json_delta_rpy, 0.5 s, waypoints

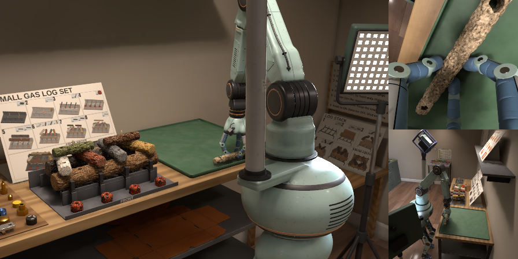R 312 -105 25, 0 0 -100, 100 0 0, 30, tips 0 -24 146, 19 12 145, -19 12 145. Base. Camera -848 1095 636, 73 -62 -30, -64 -77 3

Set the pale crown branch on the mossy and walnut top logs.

{"arm": {"position": {"x": 13.4, "y": 75.0, "z": 73.5}, "rotation": {"roll": 0.3, "pitch": -0.4, "yaw": 26.2}, "grip": 0.09, "thumb": {"thumb_x": 0.0, "thumb_y": 9.2, "thumb_z": -3.0}, "index": {"index_x": -6.7, "index_y": -5.8, "index_z": -2.8}, "middle": {"middle_x": 6.7, "middle_y": -5.8, "middle_z": -2.9}}}
